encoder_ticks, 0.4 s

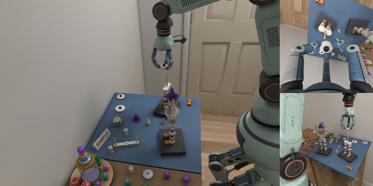R joints 12 4 96 3 70 -89, 422 -85 1087, 0 1 -100, 24 97 1, 33, tips 0 -25 146, 21 12 146, -21 12 146. Torso joints 225. Base. Camera 303 760 1549, 23 -78 -59, -97 -23 -8
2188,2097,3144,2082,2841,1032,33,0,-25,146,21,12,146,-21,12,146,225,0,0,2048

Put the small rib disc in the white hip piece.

2188,2110,3147,2077,2823,1033,18,0,-20,144,16,10,144,-15,9,144,225,0,0,2048
